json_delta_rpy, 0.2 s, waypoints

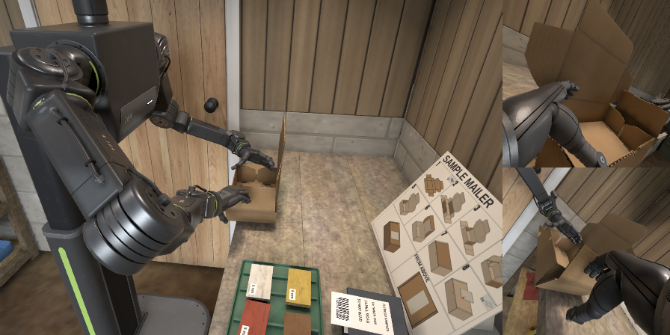R 343 12 915, 23 40 -89, 43 78 46, 62, tips 13 2 105, 17 76 105, 3 77 105, -10 77 102, -23 78 91. L 366 266 907, -3 -95 -31, -97 10 -22, 81, tips 13 32 89, 18 -110 90, 3 -111 91, -10 -111 88, -24 -100 74. Base. Camera 465 -686 1440, -9 87 -48, 99 11 2

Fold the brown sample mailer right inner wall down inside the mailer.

{"right": {"position": {"x": 1.1, "y": 2.6, "z": 0.2}, "rotation": {"roll": -0.4, "pitch": 0.2, "yaw": 0.6}, "thumb": {"thumb_x": 0.2, "thumb_y": -0.1, "thumb_z": 0.0}, "index": {"index_x": 1.0, "index_y": 1.0, "index_z": 0.0}, "middle": {"middle_x": 0.0, "middle_y": 0.4, "middle_z": 0.0}, "ring": {"ring_x": 0.0, "ring_y": -0.1, "ring_z": 0.0}, "little": {"little_x": 0.0, "little_y": 0.6, "little_z": 0.1}}, "left": {"position": {"x": 0.8, "y": -0.5, "z": -3.4}, "rotation": {"roll": -0.9, "pitch": 0.5, "yaw": -0.2}, "thumb": {"thumb_x": -10.6, "thumb_y": -2.1, "thumb_z": 0.2}, "index": {"index_x": 0.3, "index_y": 0.5, "index_z": 0.7}, "middle": {"middle_x": 0.0, "middle_y": 0.4, "middle_z": 0.6}, "ring": {"ring_x": 0.0, "ring_y": 0.0, "ring_z": -0.1}, "little": {"little_x": -2.7, "little_y": 0.9, "little_z": 1.5}}, "base": {"forward": 0.0, "left": -0.3, "turn_left": 0.0}}
